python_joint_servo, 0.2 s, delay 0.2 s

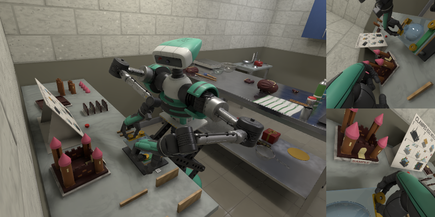R joints 121 1 -103 106 83 -101 137, 399 71 89, 0 -1 -100, 81 -58 1, 19, tips 9 32 123, 25 62 124, 5 69 125, -10 43 56, -22 41 51. L joints 101 82 -78 88 133 -74 -87, 519 366 187, 39 -13 -91, -4 99 -16, 16, tips 17 -26 107, 17 -69 108, 6 -44 74, -10 -40 66, -21 -39 60. Torso joints 207. Base. Camera 770 787 658, -55 -70 -45, -80 59 7
right.servo_j([2.114, 0.009, -1.794, 1.852, 1.441, -1.757, 2.400])
right.gripper.move(0.019)
right.move_thumb(0.009, 0.032, 0.123)
right.move_index(0.025, 0.062, 0.124)
right.move_middle(0.005, 0.069, 0.125)
right.move_ring(-0.010, 0.043, 0.056)
right.move_little(-0.022, 0.041, 0.051)
left.servo_j([1.766, 1.423, -1.365, 1.544, 2.313, -1.298, -1.527])
left.gripper.move(0.016)
left.move_thumb(0.017, -0.026, 0.107)
left.move_index(0.017, -0.069, 0.108)
left.move_middle(0.006, -0.044, 0.074)
left.move_ring(-0.010, -0.040, 0.066)
left.move_little(-0.021, -0.039, 0.060)
torso.move(0.207)
base.move(0.000, 0.000, 0.000)

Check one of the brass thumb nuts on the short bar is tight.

right.servo_j([2.115, 0.009, -1.789, 1.845, 1.448, -1.765, 2.402])
right.gripper.move(0.004)
right.move_thumb(0.028, 0.070, 0.102)
right.move_index(0.021, 0.045, 0.117)
right.move_middle(0.005, 0.044, 0.114)
right.move_ring(-0.010, 0.044, 0.056)
right.move_little(-0.021, 0.041, 0.052)
left.servo_j([1.765, 1.424, -1.365, 1.544, 2.314, -1.297, -1.529])
left.move_thumb(0.017, -0.025, 0.107)
left.move_little(-0.021, -0.039, 0.059)
